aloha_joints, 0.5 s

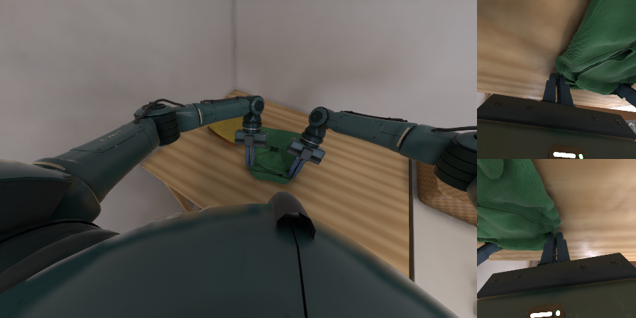R joints 79 21 -105 65 118 -83 46, 448 -95 786, -49 19 -85, -15 -98 -13, 4. L joints 70 12 -85 54 99 -97 40, 460 64 785, -51 -10 -85, 0 -99 12, 5. Torso joints 357. Base. Head 14 53. Camera 101 18 1277, 59 15 -79, 25 -97 0
[1.215, 0.206, -1.489, 0.945, 1.724, -1.698, 0.700, 0.05, 1.387, 0.364, -1.838, 1.139, 2.056, -1.450, 0.795, 0.04, 0.357, 0.000, 0.000, 0.000, 0.248, 0.919]

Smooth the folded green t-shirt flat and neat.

[1.230, 0.185, -1.472, 0.902, 1.771, -1.795, 0.699, 0.06, 1.393, 0.361, -1.813, 1.110, 2.117, -1.547, 0.797, 0.00, 0.357, 0.000, 0.000, 0.000, 0.248, 0.918]
